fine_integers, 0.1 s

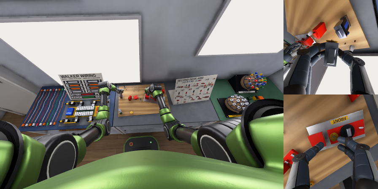R 572 -138 825, 11 -20 -97, -49 -86 13, 34, tips 0 -26 145, 12 25 147, -12 25 147. L 632 174 858, 9 -59 -80, 70 61 -37, 13, tips 0 15 145, 12 -15 146, -12 -15 146. Base. Camera 101 -5 1703, 49 -4 -87, -8 -100 0
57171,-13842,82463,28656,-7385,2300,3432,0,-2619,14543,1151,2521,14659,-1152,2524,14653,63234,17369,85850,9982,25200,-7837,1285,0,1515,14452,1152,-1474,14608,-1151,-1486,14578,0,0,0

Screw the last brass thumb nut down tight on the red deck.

55953,-10948,82156,28109,984,3732,3452,0,-2625,14501,1152,2533,14667,-1151,2534,14647,63318,19110,87515,5965,24464,-9832,49,0,-1522,12698,1151,967,13476,-1152,1093,13315,-3,-4,-1
